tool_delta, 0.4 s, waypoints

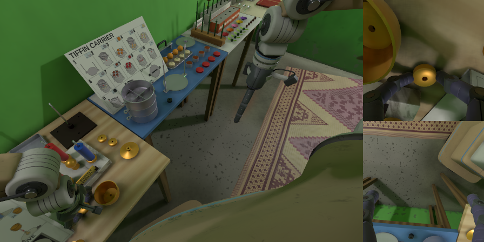R 205 392 356, 0 100 -1, -53 -1 -85, 126, tips 0 -74 146, 0 74 147. L -323 606 90, -20 98 4, -20 0 -98, 29, tips 0 25 144, 0 -21 144. Base. Camera 621, 0 81 59, 100 0 0

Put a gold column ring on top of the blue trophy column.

R500500500500500500500i500500500 L488496452501500506485t500493499i500509499 B500500500
